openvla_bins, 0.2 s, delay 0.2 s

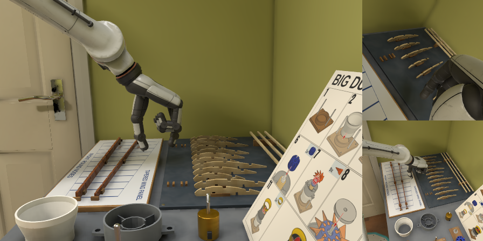R -61 57 876, -1 97 24, 91 -10 41, 34, tips 22 28 177, 22 105 178, 9 62 105, -14 57 94, -30 55 84. Base. Camera 288, -3 -98 -19

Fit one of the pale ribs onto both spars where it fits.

139 128 127 128 106 121 21 128 133 128 128 125 128 128 128 128 128 128 128 128 128 128 128 128 128
